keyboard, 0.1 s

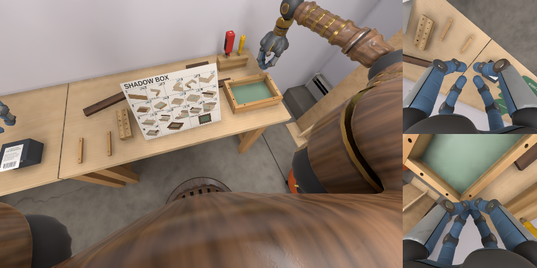R 355 610 707, 0 100 0, -26 0 97, 2, tips 0 -9 179, 10 0 179, 0 12 179, -12 1 179. L -615 404 228, 0 100 0, 11 0 -99, 28, tips 0 23 179, 23 0 178, 0 -24 179, -24 0 179. Base. Camera 743, 0 91 42, 100 0 0

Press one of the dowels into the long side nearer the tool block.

R> a1 x2 L> x1
